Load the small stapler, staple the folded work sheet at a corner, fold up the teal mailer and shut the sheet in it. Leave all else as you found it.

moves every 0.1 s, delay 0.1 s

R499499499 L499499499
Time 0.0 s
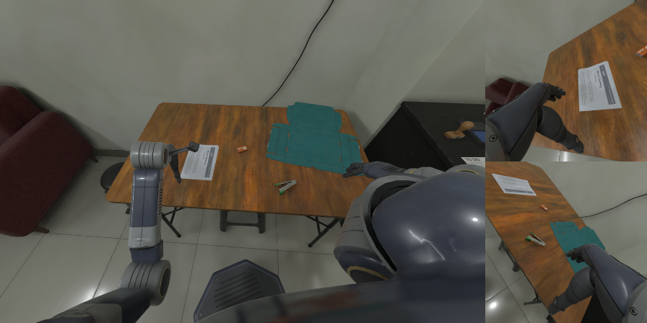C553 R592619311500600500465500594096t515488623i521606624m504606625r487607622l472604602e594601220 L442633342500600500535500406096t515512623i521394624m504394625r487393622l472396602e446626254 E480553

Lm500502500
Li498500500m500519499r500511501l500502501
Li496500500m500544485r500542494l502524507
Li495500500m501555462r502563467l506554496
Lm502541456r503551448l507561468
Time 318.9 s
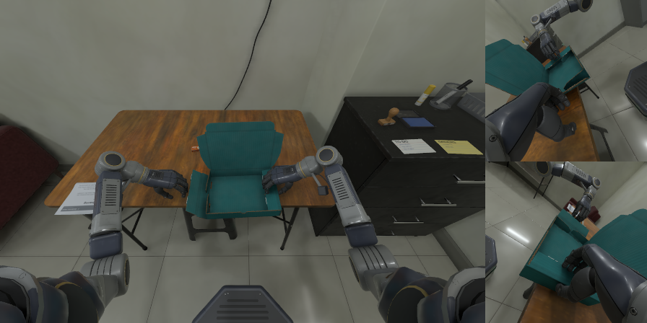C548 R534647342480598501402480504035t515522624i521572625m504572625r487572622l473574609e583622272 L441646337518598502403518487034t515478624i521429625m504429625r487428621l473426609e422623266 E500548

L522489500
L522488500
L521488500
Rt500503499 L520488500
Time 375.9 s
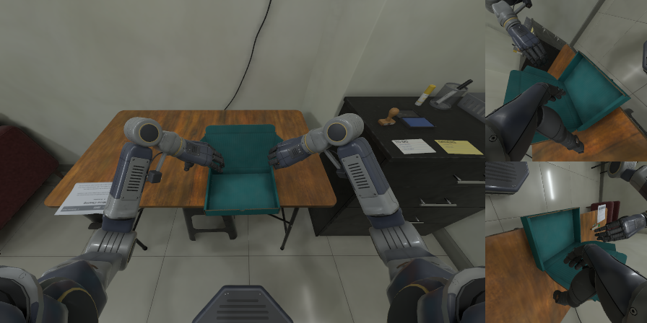C548 R541614354507575565410533472060t515509624i521584625m504584625r488585621l473587609e594609281 L470617345495595529400496494096t515512623i521394624m504394626r487393622l473399604e422616281 E500548

R499500496501503500500 L506503492489487492500
R499500497 L507505492489488492500
R498499498500502500500 L510509493489489492500
R497499499500502500500 L517519497489493494500
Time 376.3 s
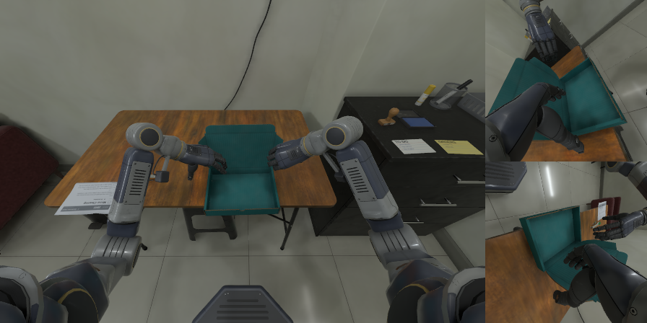C548 R541614353510575565409533476060t515509624i521584625m504584625r488585621l473587609e594610280 L474620341504599510404507472096t515512623i521394624m504394626r487393622l473399604e426620277 E500548

R497499500501502500500 L523531501490499496500
R497500502 L527539505493504498500
R496500502500501500500 L527541508496508500500e507500505
R497499502 L519541508498507500500
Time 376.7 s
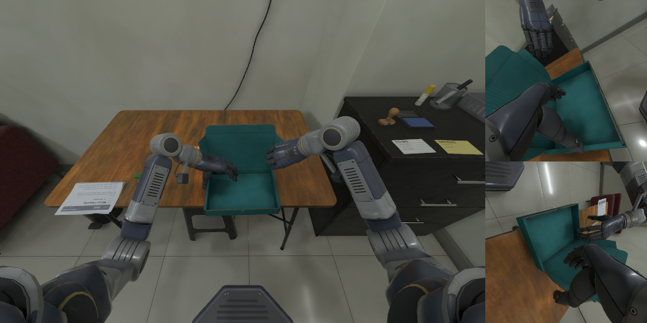C548 R540614354511575566408533478060t515509624i521584625m504584625r488585621l473587609e593610280 L484634342508600498404507474096t515512623i521394624m504394626r487393622l473399604e430622277 E500548

R497499503 L509539508500504500500
R496499503 L504533506
R496499502 L501525503
R497499502 L500518501500500500500
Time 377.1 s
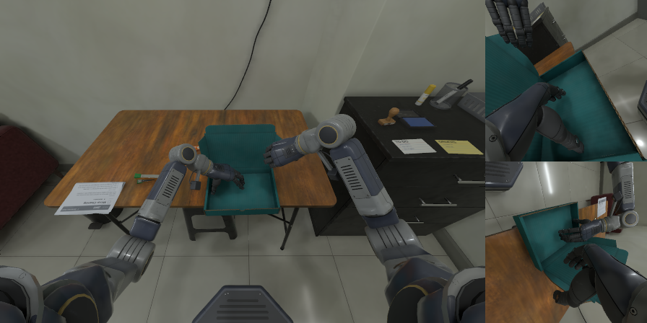C548 R538614355511575566408533478060t515509624i521584625m504584625r488585621l473587609e592609282 L488651346507600496402506479096t515512623i521394624m504394626r487393622l473399604e433623276 E500548

R497499503 L499512500
R497499503 L500510500
R497500503 L500509499
L499509498
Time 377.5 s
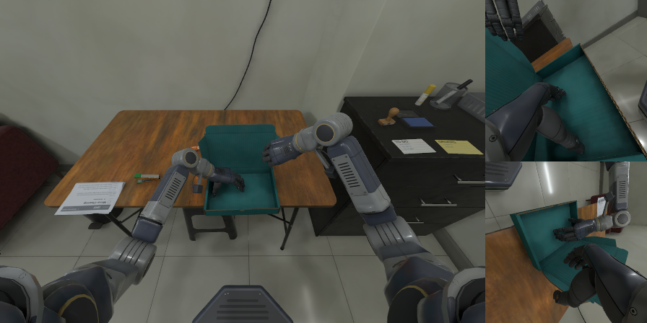C548 R537614357511575566408533478060t515509624i521584625m504584625r488585621l473587609e592609284 L488655346507600496402506479096t516514622i521394624m504394626r487393622l473399604e433623276 E500548

Lt499497501
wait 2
Lt499496501
hold
R499499501 Lt499495502
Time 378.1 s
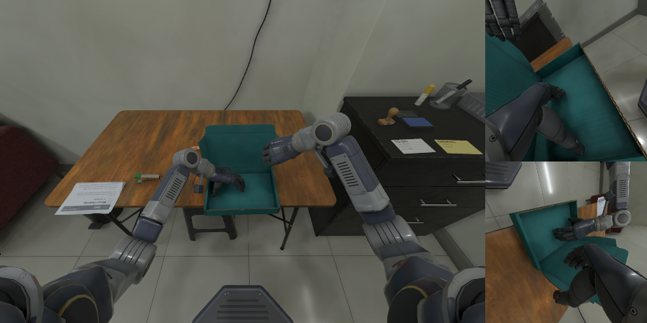C548 R536614358511575566408533478060t515509624i521584625m504584625r488585621l473587609e591609284 L488655347506600497402505479096t516515622i521394624m504394625r487393622l473399604e433623277 E500548

Lm499500500
Lt498494502
R499500500
Lt498494502
R499500502
R498500511500499500500 Lt498494502
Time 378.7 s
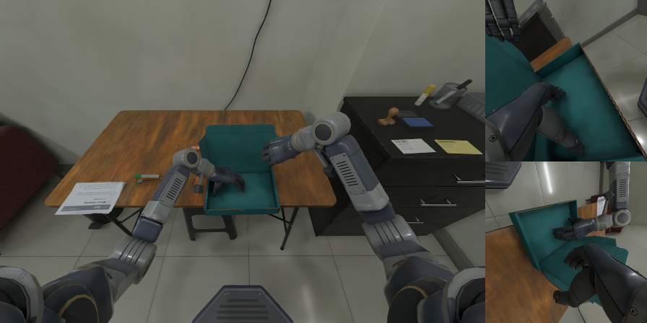C548 R536614358511575566408533478060t515509624i521584625m504584625r488585621l473587609e591608285 L488655347506600496402505479096t515514622i521394624m504393625r487393622l473399604e433623277 E500548

R497499521500497500500 Lt498493502
R496499523500497500500
R495499519501497500500
R492500512
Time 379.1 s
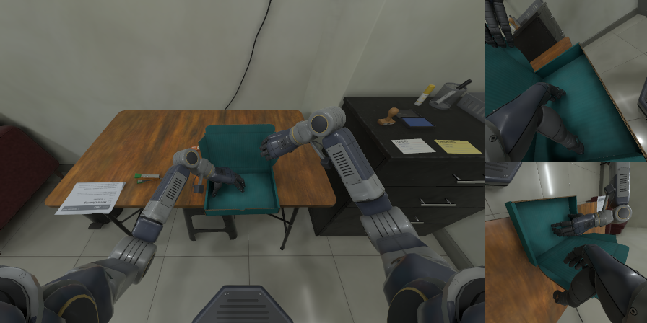C548 R535614366509575566409533475060t515509624i521584625m504584625r488585621l473587609e590604290 L488655347506600496402505479096t515513623i521394624m504393625r487393622l473399604e433623277 E500548

R490500507500498500500 Lt498492502
R490500503500499500500
R491499500500501500500
R493499498500503500500
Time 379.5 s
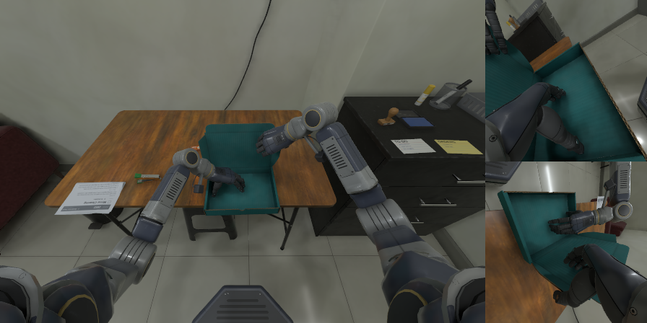C548 R532614369508574566410533473060t515509624i521584625m504584625r488585621l473587609e588603292 L488655347505600496402505479096t515514623i521394624m504393625r487393622l473399604e433623277 E500548

R495500497500505500500t499502501
R494500496500508500500 Lt498491503
R491500495500510500500 Lm500501501
R489500495500510500500t499504500e497500502
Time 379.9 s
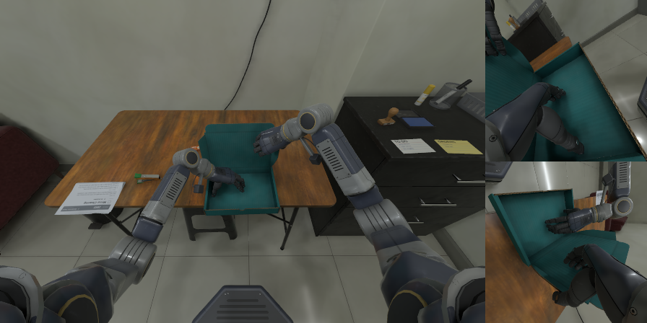C548 R529614368514575565407533482062t516507624i521584625m504584625r488585621l473587609e586604292 L488655347505600496402505479096t515513623i521394624m504393625r487393622l473399604e433623277 E500548

R487500495500510500500 Lt498491503
R486500496500507500500t499505500l499500500 Lm500502500
R487500497500504500500
R493499499t500506500 Lt498490503
